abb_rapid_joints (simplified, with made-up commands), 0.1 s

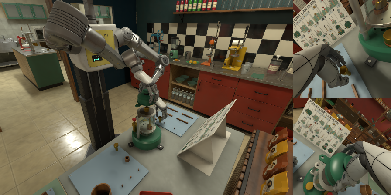R joints 98 36 -108 131 45 -76 128, 518 13 326, -4 0 -100, 100 1 -4, 97, tips 10 -2 135, 31 108 132, 6 114 132, -22 105 129. L joints 30 52 -85 114 -5 -66 98, 483 198 58, 0 0 -100, -100 0 0, 39, tips 14 -23 134, 26 -78 135, 7 -78 136, -11 -43 72. Torso joints 888. Base. Camera 980 -506 700, -59 65 -48, 74 67 0
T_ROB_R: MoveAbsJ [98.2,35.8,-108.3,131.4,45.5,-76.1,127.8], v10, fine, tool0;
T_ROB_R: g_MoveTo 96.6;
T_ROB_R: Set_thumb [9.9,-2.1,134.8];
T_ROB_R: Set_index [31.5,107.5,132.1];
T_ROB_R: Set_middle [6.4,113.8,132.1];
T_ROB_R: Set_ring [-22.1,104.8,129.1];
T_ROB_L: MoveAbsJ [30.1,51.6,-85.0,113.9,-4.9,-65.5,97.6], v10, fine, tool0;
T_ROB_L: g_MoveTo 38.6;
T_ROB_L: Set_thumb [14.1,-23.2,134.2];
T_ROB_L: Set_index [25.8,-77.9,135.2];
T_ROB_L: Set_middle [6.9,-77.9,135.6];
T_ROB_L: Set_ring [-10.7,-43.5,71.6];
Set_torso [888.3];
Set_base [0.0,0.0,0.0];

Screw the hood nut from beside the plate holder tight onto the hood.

T_ROB_R: MoveAbsJ [96.3,34.9,-109.3,130.5,42.8,-76.2,128.6], v100, fine, tool0;
T_ROB_R: g_MoveTo 81.8;
T_ROB_R: Set_thumb [11.9,14.8,136.8];
T_ROB_R: Set_index [29.7,100.4,133.8];
T_ROB_R: Set_middle [6.7,106.7,132.9];
T_ROB_R: Set_ring [-20.8,100.0,129.9];
T_ROB_L: MoveAbsJ [30.0,51.5,-85.1,113.7,-5.0,-65.5,97.7], v30, fine, tool0;
T_ROB_L: g_MoveTo 38.8;
T_ROB_L: Set_thumb [13.9,-22.3,134.5];
T_ROB_L: Set_index [25.8,-77.2,135.0];
T_ROB_L: Set_middle [6.9,-77.8,135.4];
T_ROB_L: Set_ring [-10.7,-43.5,71.2];
Set_torso [890.0];
